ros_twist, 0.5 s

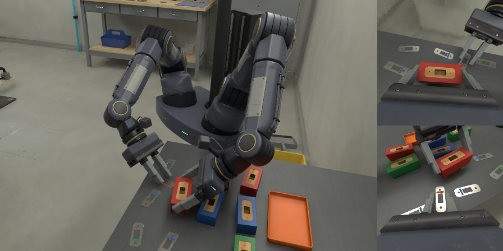R 460 321 15, -22 73 -64, 96 28 0, 25. L 475 425 41, 52 -51 -68, -69 -72 0, 100. Camera 857 903 578, -55 -67 -49, -79 61 5

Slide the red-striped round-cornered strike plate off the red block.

right_twist: {linear: {x: 0.047, y: -0.057, z: 0.000}, angular: {x: 0.01, y: 0.01, z: 0.62}}
right_gripper: {position: 0.023}
left_twist: {linear: {x: 0.000, y: 0.000, z: 0.000}, angular: {x: 0.00, y: 0.00, z: 0.00}}
left_gripper: {position: 0.093}
